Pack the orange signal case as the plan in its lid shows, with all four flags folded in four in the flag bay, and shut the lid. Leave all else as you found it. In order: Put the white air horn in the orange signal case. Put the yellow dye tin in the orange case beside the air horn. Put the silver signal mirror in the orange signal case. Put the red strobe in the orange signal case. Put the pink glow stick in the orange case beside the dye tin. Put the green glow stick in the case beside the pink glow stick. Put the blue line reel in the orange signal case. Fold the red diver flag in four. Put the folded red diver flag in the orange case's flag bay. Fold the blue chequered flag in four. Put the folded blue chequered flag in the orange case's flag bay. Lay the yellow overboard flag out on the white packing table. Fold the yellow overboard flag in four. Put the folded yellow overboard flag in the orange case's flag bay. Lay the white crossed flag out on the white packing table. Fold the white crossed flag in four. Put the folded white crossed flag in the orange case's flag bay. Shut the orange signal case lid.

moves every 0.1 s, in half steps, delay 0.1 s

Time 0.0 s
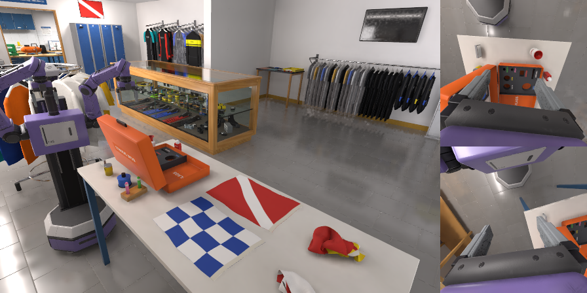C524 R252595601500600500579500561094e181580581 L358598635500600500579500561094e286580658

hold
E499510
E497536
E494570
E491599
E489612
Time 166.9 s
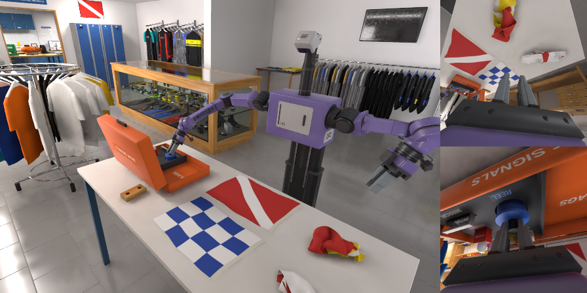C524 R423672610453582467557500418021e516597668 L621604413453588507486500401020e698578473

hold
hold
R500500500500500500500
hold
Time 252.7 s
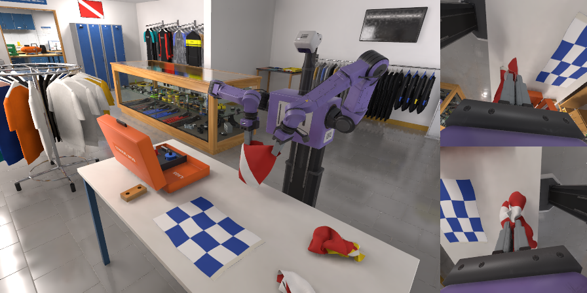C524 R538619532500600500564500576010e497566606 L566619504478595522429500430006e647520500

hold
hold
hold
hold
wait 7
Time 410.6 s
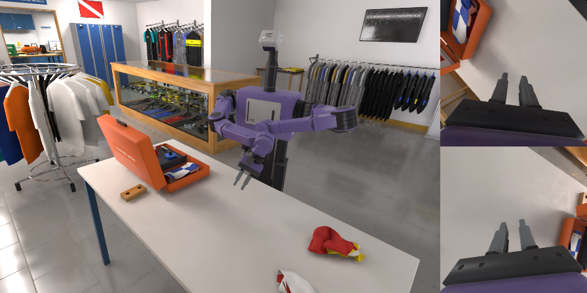C524 R523645475455588483413461530026e499598553 L531645525458590504588542479026e627570489

hold
hold
R496500505499504498500 L506500499499502498500
R490498510499508494506 L513500495499502498505
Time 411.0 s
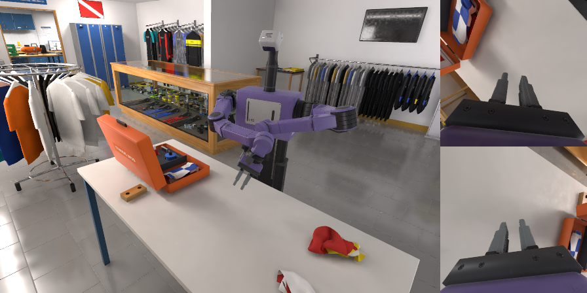C524 R523645475455588483413461530026e499599553 L531645525458590504588542479026e627570489

R480498522497514490500 L528500489499506494500
R472496532496522484505 L541500484498508492505
R464496543495530480500e432506522 L556500478498510488500
R457494549495536475505e423508529 L566502475497512486506
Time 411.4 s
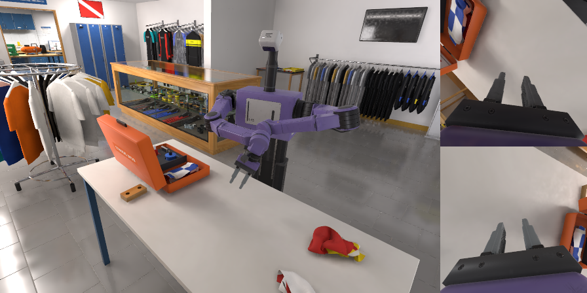C524 R520645478458590485414466537037e494599554 L535645524460592504589540476036e630570490

R452494554496538472500e420508533 L571502472496514484500
R451494555496540472505e416506542 L574502468496514484504
R452494557495540471500e419504543 L575502470496516484500
R453496556493540472503e418504550 L576502467496516484503
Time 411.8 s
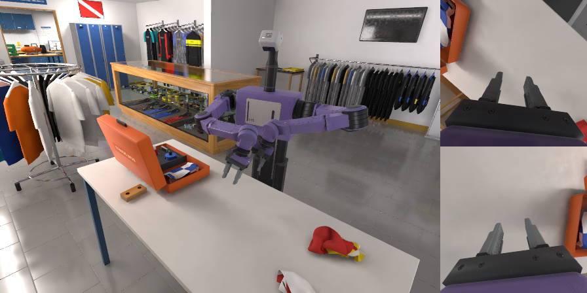C524 R513644486469594489419480555047e482600559 L546646519468594505589532469046e639570491

R457496554493542472500e424504552 L574504464496516484500
R462494551496542472500e432504551 L571508458496516484500
R467494548496542472500 L566512450495516487500
R472494545496542472500 L565516443495516487500
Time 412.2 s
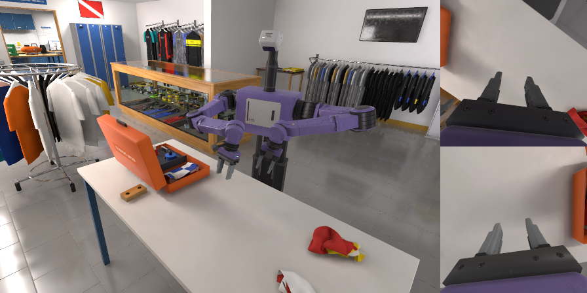C524 R507643495481598491431493572050e470600567 L557646513475597505589525461049e649571495

R478496542496542472500 L562520438496516489500
R480496543496542472500 L562520435496518489500e542524522
R482496542496542472500 L561522436496518489500e544526521
R481494540496542472500e457514558 L561520436496518489500
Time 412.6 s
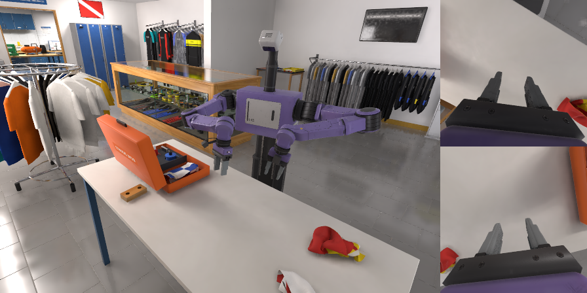C524 R503643501494599491448505586050e462601575 L567649503481598505586519452049e657574498

R481494540496542472500 L560520435496516489500
R481496540496542472500 L560520435496516489500
R481494540496542472500 L560520435497518490500
R481494540496542472500 L560520435497518490500
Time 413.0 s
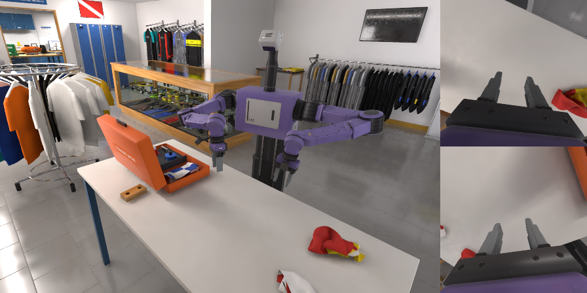C524 R501642508506599488470513595050e456603584 L576652493487599504582513444049e663578501

R483494539496542472500e467512569 L560522435497518490500
R485494536498540471500 L555524435497516490500
R491496533499538469500 L553524434495516491500
R496494530500536468500 L548526434496516493500
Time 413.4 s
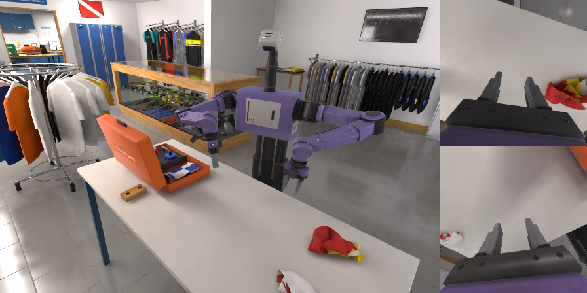C524 R498641514518597483495519598050e450604595 L584656483492600504577508436049e666580504

R500496530502536467500 L547526433497516495500
R502496529502536467500 L545528433497516495500
R504496528502534467500e488510557 L544528432498516497500
R503494526502534467500e489510559 L544528432497516495500
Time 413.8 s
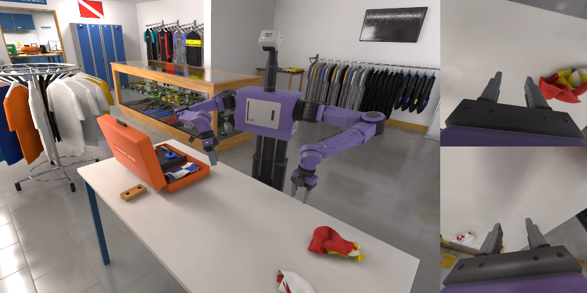C524 R498640518530593478517517597050e447605604 L591660472495600503571505430049e667581504

R503494526502534467500e491508558 L543528433496516497500
R503494526504534466500e492506559 L543528433495516496500
R503494526504534466500 L543528433496514497500
R503494526502534467500 L543526433497514495500
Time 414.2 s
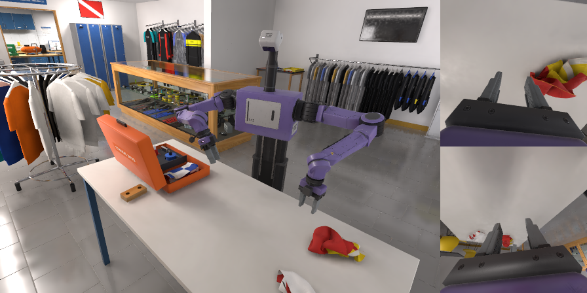C524 R499639522542586472537512592050e446606613 L598664462497600502565503424049e667582503

R501494522501532469500 L541526438498514497500
R502496520503528473500 L536522446498512497500
R502496515502522478500 L527518458496510497500
R502496512503514485500 L519512469
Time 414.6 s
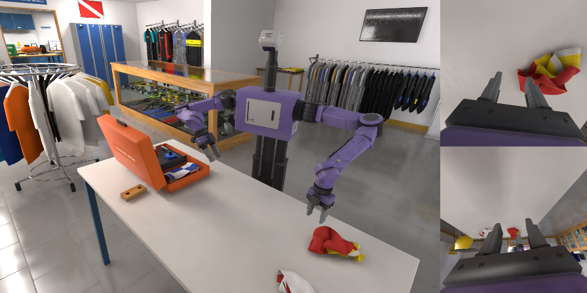C524 R499639526550579465553503585050e445606623 L604668452499600501559501419049e664582502

R499498507501508490500 L513508482499504498500
R500500504500504496500
hold
R500500500
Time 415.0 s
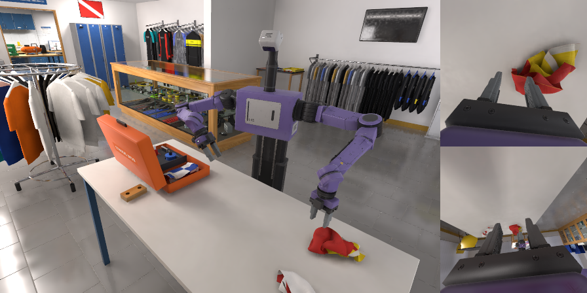C524 R499638527553577463558500582050e445605627 L606670449500600500557500418049e663582501

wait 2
L499500498498504501500
L495502496498510501500
L493502492500518500500
L490504487500526500500
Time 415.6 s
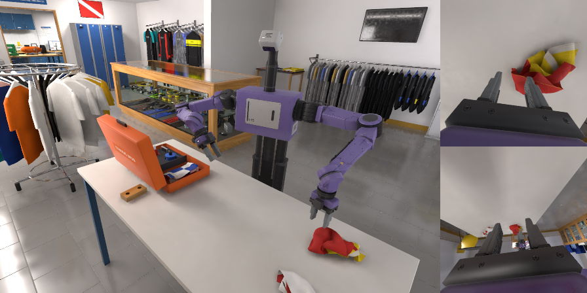C524 R499638527552577463558500582050e445605627 L606670449500600500556500417049e663582501

L488506482500536500500e483510486
L485506477500542500500
L484508475500546500500
L483508473500548500497
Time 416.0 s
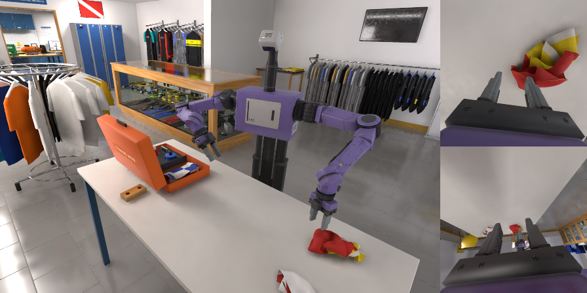C524 R499638527552577463558500582050e445605627 L604670447500600500541500409049e661583499

L483508473500550500500
L481508474500550500500
L484508475500550500500
L484508475500548500500
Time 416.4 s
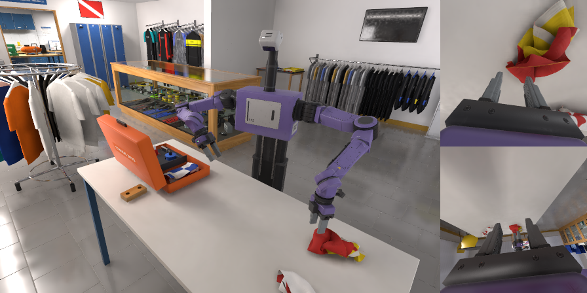C524 R499638527552577463558500582050e445605627 L601672442500600500516500401046e656584496

L484506475498548501500
L483506473498548501500
L482508476498548501500
L484510475500548500500
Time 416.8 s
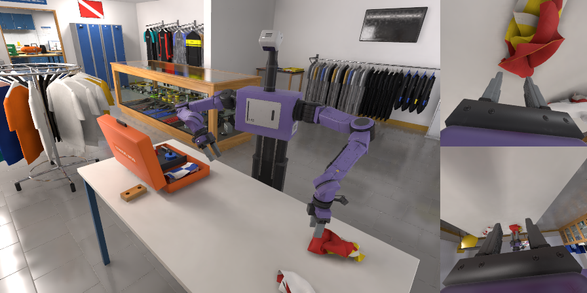C524 R499638527552577463558500582050e445605627 L598673439500600500490500400046e652585494

L484512475500546500500
L486516476500544500500
L487520480500540500500e474524490
L489526481498536501500e477522492
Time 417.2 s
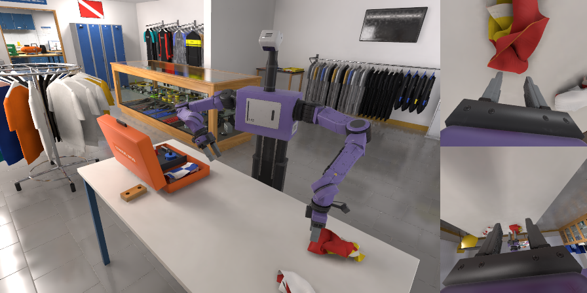C524 R499638527552577463558500582050e445605627 L596675435500600500466500406046e647586492

L489528485500532500500e478526494
L492526486498526501500e481518495
L494522490500520500500
L496516493498514501500
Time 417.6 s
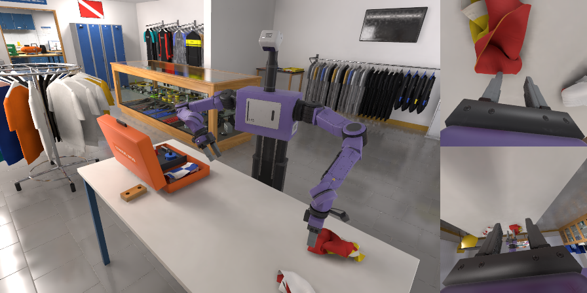C524 R499638527552577463558500582050e445605627 L594679432500600501449500414046e643590491

hold
L499504498
hold
hold
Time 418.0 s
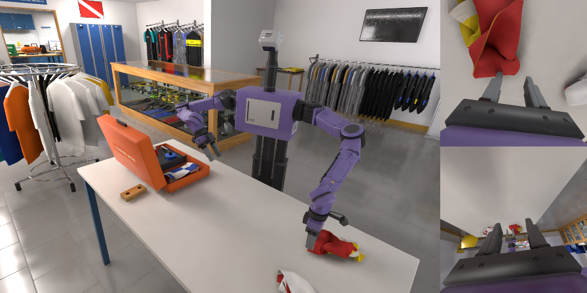C524 R499638527552577463558500582050e445605627 L594681431499600500444500417046e642591491

hold
L500504500
L498508501
L499516503
L497524504
L497530504
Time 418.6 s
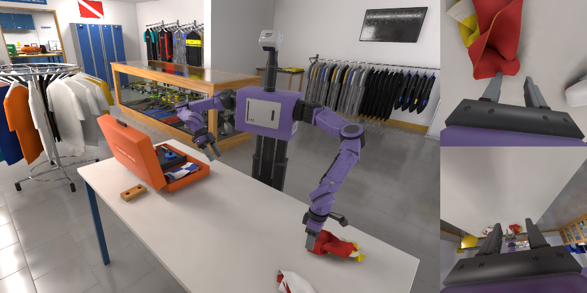C524 R499638527552577463558500582050e445605627 L593682431500600500444500417046e642591491

L497534504
L497532502
L498530501
L498524501
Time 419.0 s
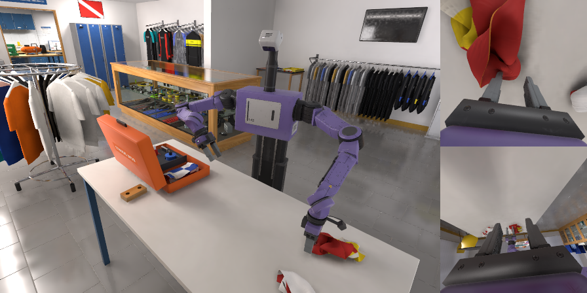C524 R499638527552577463558500582050e445605627 L593687432500600500444500417046e640593490

L500518500
L500514500
hold
L501508502
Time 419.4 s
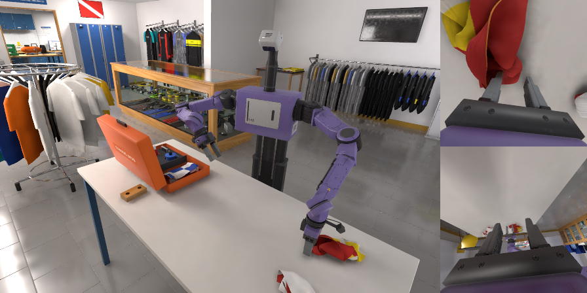C524 R499638527552577463558500582050e445605627 L593690432500600500444500417046e638595490

hold
hold
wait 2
L500506500500500500486
hold
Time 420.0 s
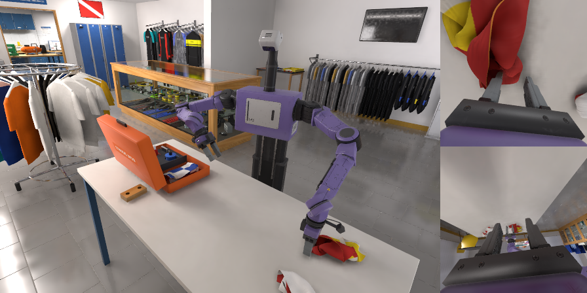C524 R499638527552577463558500582050e445605627 L593690432500600500444500417046e638595490

hold
hold
L499506498500502500497
hold
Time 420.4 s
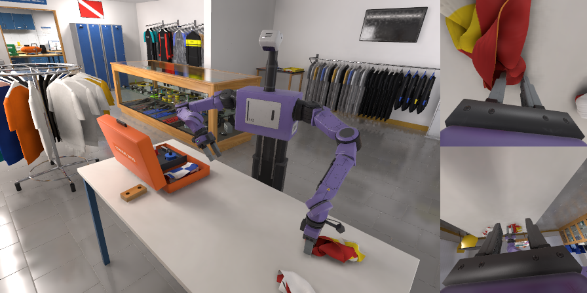C524 R499638527552577463558500582050e445605627 L593690432500600500444500417030e638595490

L500506500501502502490
L500506500
L500506500499500503497
hold
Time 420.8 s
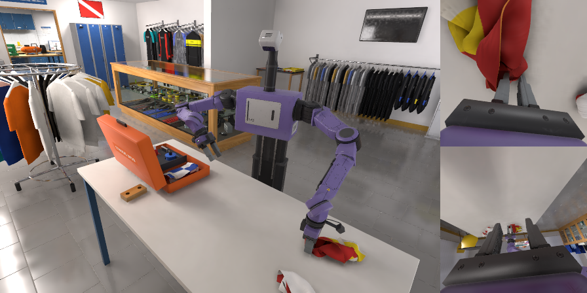C524 R499638527552577463558500582050e445605627 L593690432500600500443501418018e638595490

L499506498498500501491
L499504498500500500491
L500502500500500500494
L500500500500500500494
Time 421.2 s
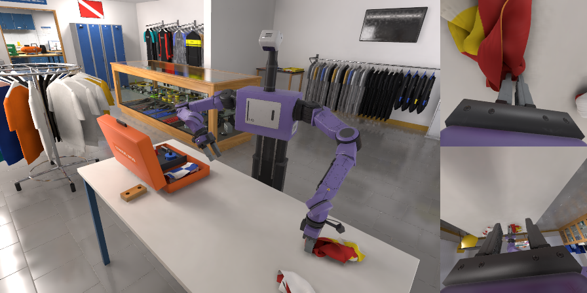C524 R499638527552577463558500582050e445605627 L593690432500600500444500417005e638595490

hold
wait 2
L500500500
hold
hold
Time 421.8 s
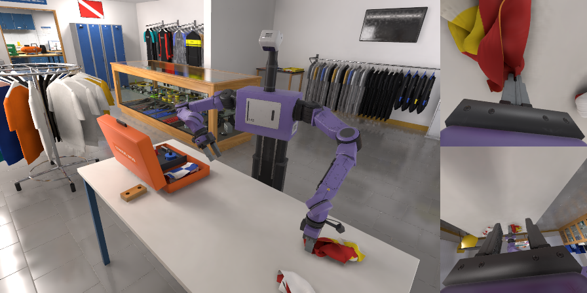C524 R499638527552577463558500582050e445605627 L593690432500600500444500417004e638595490

L498490501
L499480503
L497460504
L497442506e526474506
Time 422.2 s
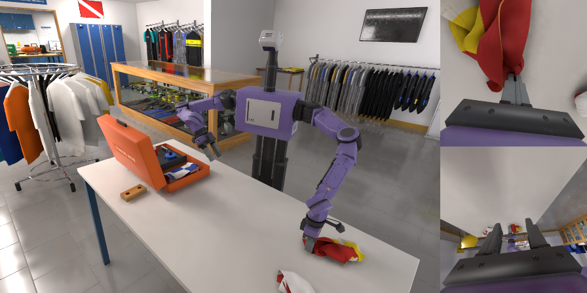C524 R499638527552577463558500582050e445605627 L593689432500600500444500417004e639594490

L495420507e532466508
L494406510500502500500e534466508
L492398511e532458508
L489394513e528458509
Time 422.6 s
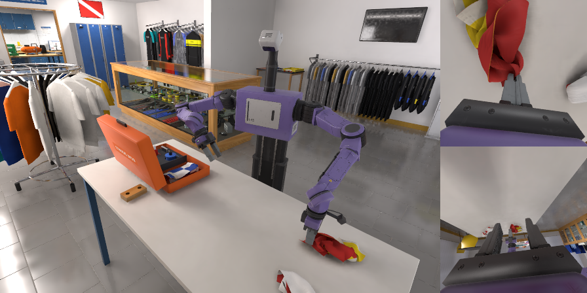C524 R499638527552577463558500582050e445605627 L592678433500600499444500417004e643590491

L483394519502504499500
L478392526
L468394536502506499500
L463392544
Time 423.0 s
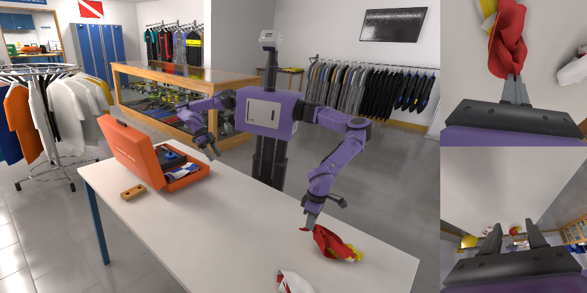C524 R499638527552577463558500582050e445605627 L590662435500600500442500418004e647583492

L457394549500506500500
L454392553e507462508
L452394554500506500500e501464506
L451392555503506501500e496464505
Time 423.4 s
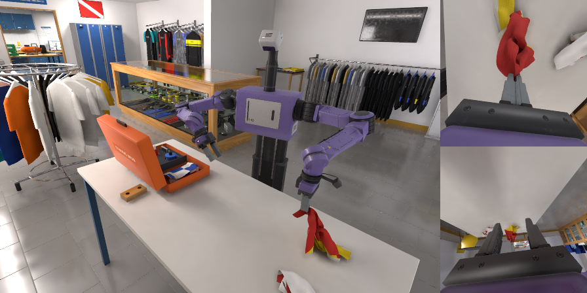C524 R499638527552577463558500582050e445605627 L584645442500600499440499420004e649576494

L451392555503506501500e490460503
L449394556502506499500
L447396557502506499500
L445402558500506500500
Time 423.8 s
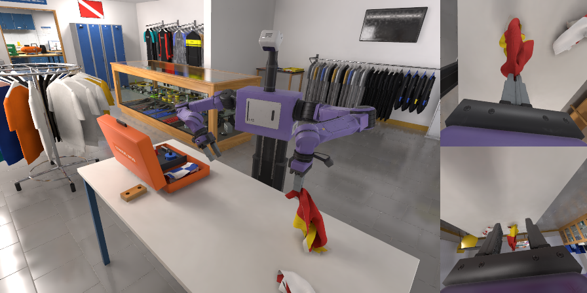C524 R499638527552577463558500582050e445605627 L577629451500600500438500422004e649570495

L441412563500506500500
L437422567500506500500
L430436571502506499500e459460500
L424446577502506499500e451464498
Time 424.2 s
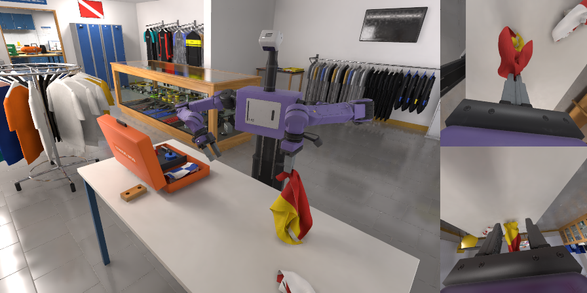C524 R499638527552577463558500582050e445605627 L568614460500600499435499424004e645562495

L420454579502508499500
L417458581500508500500
L417458581500508500500
L419460582
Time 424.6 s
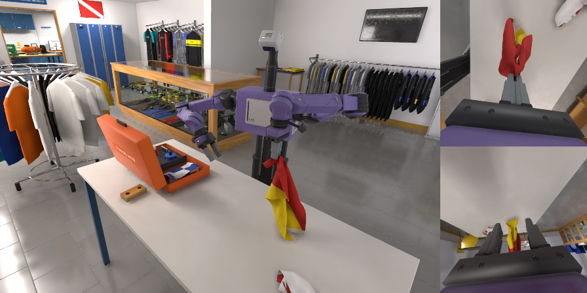C524 R499638527552577463558500582050e445605627 L556606472500600500432500426004e637557495

L425462574501506502500
L434468567501506502500e445472508
L449474552e456480506
L463482537e468488504
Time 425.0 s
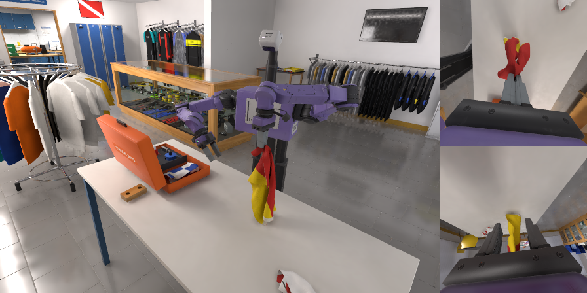C524 R499638527552577463558500582050e445605627 L544601484500600500430500429004e627550497

L478488522e481492504
hold
hold
hold
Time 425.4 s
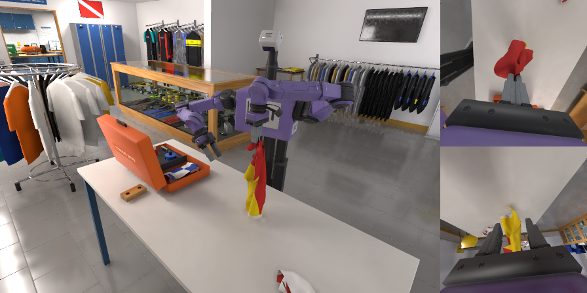C524 R499638527552577463558500582050e445605627 L540598489500600500429500429004e623548497

hold
hold
hold
hold
